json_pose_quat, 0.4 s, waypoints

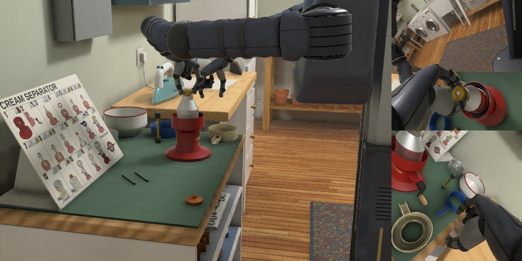R 426 -411 159, 0 0 -100, 92 39 0, 36, tips 15 12 124, 15 82 125, 7 44 75, -10 40 65, -22 39 59. L 465 -164 221, 0 0 -100, 81 58 0, 27, tips 16 -26 124, 23 -68 125, 6 -68 125, -10 -41 57, -22 -41 51. Base. Camera 156 1319 517, 18 -95 -27, -98 -19 0
{"right": {"position": [0.426, -0.411, 0.159], "rotation": [0.001, 0.550, 0.835, -0.001], "gripper": 0.036, "thumb": [0.015, 0.012, 0.124], "index": [0.015, 0.082, 0.125], "middle": [0.007, 0.044, 0.075], "ring": [-0.010, 0.040, 0.065], "little": [-0.022, 0.039, 0.059]}, "left": {"position": [0.465, -0.164, 0.221], "rotation": [0.000, -0.458, -0.889, 0.001], "gripper": 0.027, "thumb": [0.016, -0.026, 0.124], "index": [0.023, -0.068, 0.125], "middle": [0.006, -0.068, 0.125], "ring": [-0.010, -0.041, 0.057], "little": [-0.022, -0.041, 0.051]}, "base": [0.000, 0.000, 0.000]}

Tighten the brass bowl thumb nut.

{"right": {"gripper": 0.035, "middle": [0.007, 0.043, 0.074], "ring": [-0.010, 0.040, 0.066], "little": [-0.021, 0.039, 0.059]}, "left": {"position": [0.464, -0.166, 0.222], "rotation": [0.002, -0.571, -0.821, -0.002], "gripper": 0.028, "thumb": [0.016, -0.024, 0.124], "index": [0.024, -0.070, 0.125], "middle": [0.006, -0.069, 0.125], "little": [-0.021, -0.041, 0.052]}}
